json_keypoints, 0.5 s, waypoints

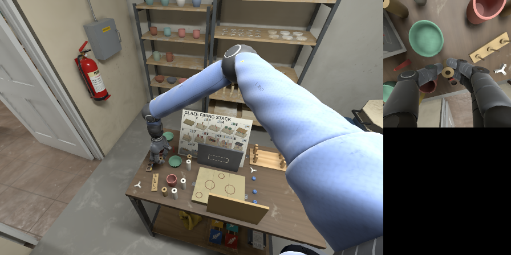R 782 -4 68, -1 0 -100, -65 76 0, 11, tips 0 -20 176, 15 7 176, -15 21 178. Base. Camera 140 -24 907, 71 -18 -69, -25 -97 0
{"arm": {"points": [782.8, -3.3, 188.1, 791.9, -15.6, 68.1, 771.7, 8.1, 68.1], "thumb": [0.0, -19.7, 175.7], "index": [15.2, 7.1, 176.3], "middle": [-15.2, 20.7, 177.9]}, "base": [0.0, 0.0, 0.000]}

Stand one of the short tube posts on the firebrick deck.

{"arm": {"points": [724.8, -54.9, 230.2, 730.7, -60.9, 110.1, 715.9, -47.4, 110.4], "thumb": [0.0, -6.7, 170.7], "index": [15.2, 2.5, 174.5], "middle": [-15.2, 4.7, 171.9]}, "base": [0.0, -0.1, 0.000]}
